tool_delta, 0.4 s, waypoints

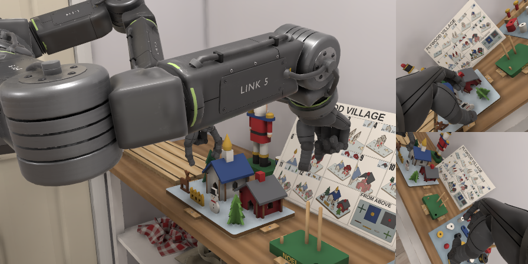R 167 233 616, 0 100 0, 56 0 83, 24, tips 13 14 91, 14 65 91, 5 36 62, -9 34 55, -18 33 50. L 2 315 914, 7 100 4, -84 8 -53, 50, tips 13 -8 104, 20 -70 105, 5 -71 105, -8 -33 56, -18 -33 50. Base. Camera 1280, -1 27 96, 100 4 0

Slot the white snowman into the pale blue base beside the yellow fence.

done
